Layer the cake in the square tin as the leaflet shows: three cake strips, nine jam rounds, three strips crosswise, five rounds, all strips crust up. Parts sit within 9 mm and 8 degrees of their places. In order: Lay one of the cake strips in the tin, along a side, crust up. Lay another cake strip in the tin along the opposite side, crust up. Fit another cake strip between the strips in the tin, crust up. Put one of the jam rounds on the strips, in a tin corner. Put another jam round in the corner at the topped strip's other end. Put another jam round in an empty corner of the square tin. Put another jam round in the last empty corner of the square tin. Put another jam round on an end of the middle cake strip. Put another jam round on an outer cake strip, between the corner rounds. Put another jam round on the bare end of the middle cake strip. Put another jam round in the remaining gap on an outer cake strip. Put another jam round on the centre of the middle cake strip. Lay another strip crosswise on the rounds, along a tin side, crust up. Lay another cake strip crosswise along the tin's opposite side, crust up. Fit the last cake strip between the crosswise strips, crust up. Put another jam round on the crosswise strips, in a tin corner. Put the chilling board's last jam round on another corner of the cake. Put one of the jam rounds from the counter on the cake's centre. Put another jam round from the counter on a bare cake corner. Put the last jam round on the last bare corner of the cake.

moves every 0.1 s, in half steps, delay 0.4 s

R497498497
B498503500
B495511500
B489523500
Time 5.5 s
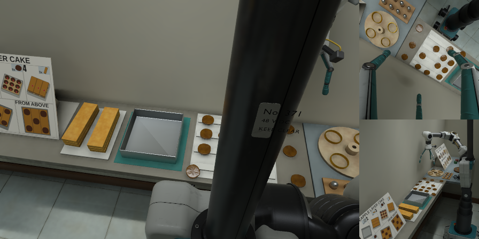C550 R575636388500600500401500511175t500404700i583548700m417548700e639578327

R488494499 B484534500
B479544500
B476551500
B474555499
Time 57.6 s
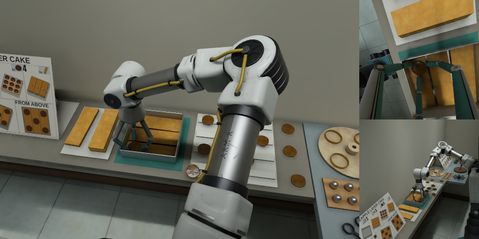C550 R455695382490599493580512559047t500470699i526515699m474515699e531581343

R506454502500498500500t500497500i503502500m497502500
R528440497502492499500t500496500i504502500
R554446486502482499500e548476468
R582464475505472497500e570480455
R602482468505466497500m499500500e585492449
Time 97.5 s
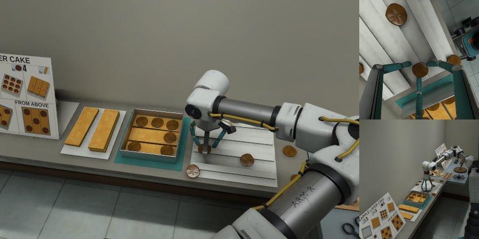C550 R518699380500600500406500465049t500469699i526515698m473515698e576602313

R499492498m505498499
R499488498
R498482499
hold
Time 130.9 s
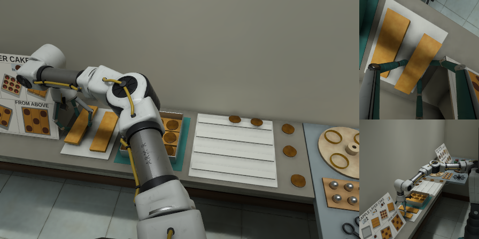C550 R399696408500600500402500520068t500458699i533521699m466521699e471608351

R562442484e573450514
R596460481
R615478475498498499500
R626492472e631476505
R626496472498498499500
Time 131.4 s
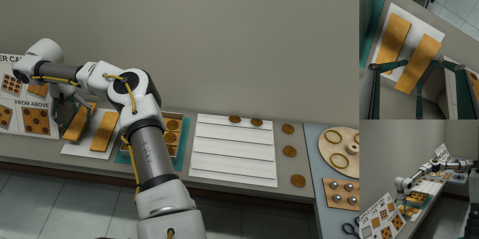C550 R400690408500600500402500520067t500458699i533520699m466521699e473604352

R624498472498498499500
R623498474e619488483
R621496475498498499500e615486475
R621496475t500506499i495496499m504496499
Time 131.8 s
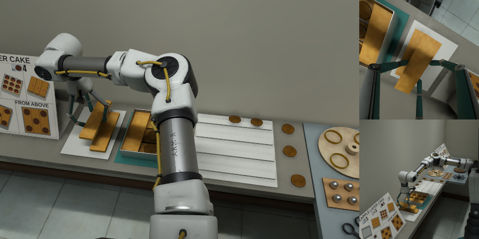C550 R420685404500600500402500519067t500459699i533520699m466521699e495597354

R621498473499496498500
R621498473
R619498473e601498455
R615496475500498500500e596498452
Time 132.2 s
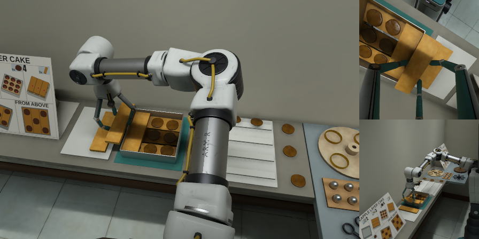C550 R440685400500600500402500519067t500459699i533520699m466520699e518593351

R596496481e579496455
R573498485
R538498490
R514498494
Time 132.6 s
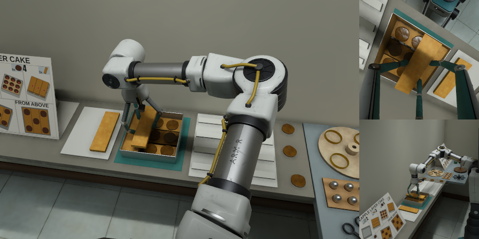C550 R465685395500600500401500517065t500459699i531520699m467520699e538593344

R501498498499500498500
Rt500506500i498496500
hold
hold
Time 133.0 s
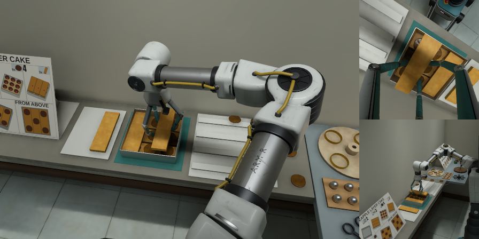C550 R480685393500600500401500516064t500459699i531520699m468520699e550592337

hold
hold
hold
R496496499
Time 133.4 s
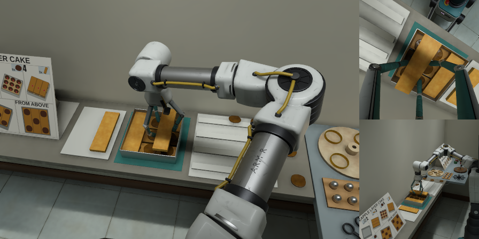C550 R480685392501600499401501516064t500460699i531520699m468520699e550592337

hold
hold
R496498499
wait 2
R499520498
R499540496
R499550496
R499544498t500504499i498497500m502498500
R498526499t500501500i499499500m501499500
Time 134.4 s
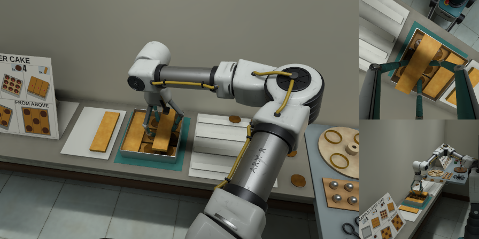C550 R480685393501600499401501516064t500460700i531520699m468520699e549592337

Rt500499500i501500500m499500500
Rt500499500i501501500m498500500
Rt500498500i502501500m498501500
Rt500498500i503501500m497501500
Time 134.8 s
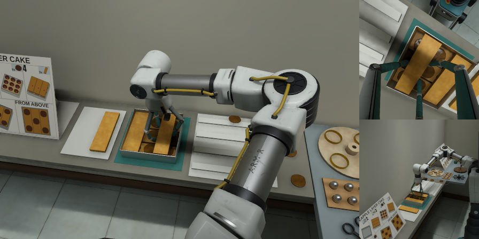C550 R480692392501600499401501516064t500460699i531520699m468520699e549597338

Rt500495500i506503500m494503500
Rt500494500i507503500m493503500
Rt500496500i506502500
Rt500499500
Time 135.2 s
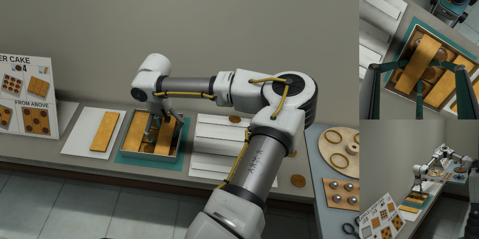C550 R480694393501600499401501516067t500458700i533521699m467521699e549598338

Rm499500501
hold
hold
R494494498498500485500e466484518
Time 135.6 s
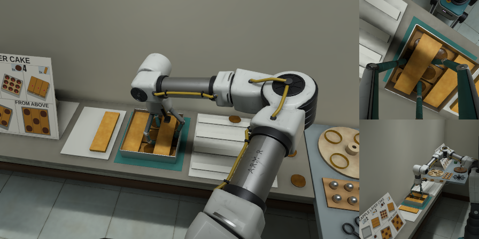C550 R480694393501600499401501516081t500452700i540524699m460524699e549598338

R490492499496500468500i500499500
R484490500493500457500t500505499i494496500m506496499
R484492500493500457500
R492494500496500470500t500506499i493496499m507496499
R501496498t500505500i494496499m506497499
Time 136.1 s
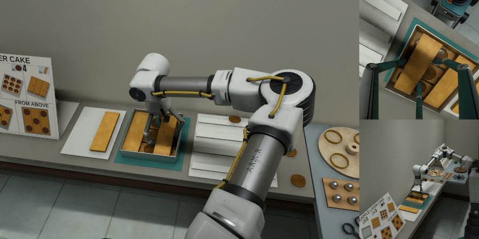C550 R480694392505600499401505516083t500452700i541524699m459524700e548597339

R509498496t500505501i495497500m505497500
R511498497t500505500i496497500m504497500
R509500496t500505500i495497500m505497500
R507500498t500501501i501500501m500500501
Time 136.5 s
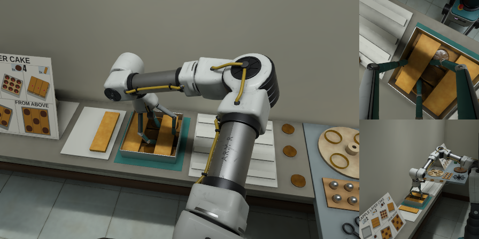C550 R479693393528596495405528515068t500458698i534520699m465520699e532593346

R505500495i502501501
R505498497m497501501
R503498497
R502498499t500500499m498500500
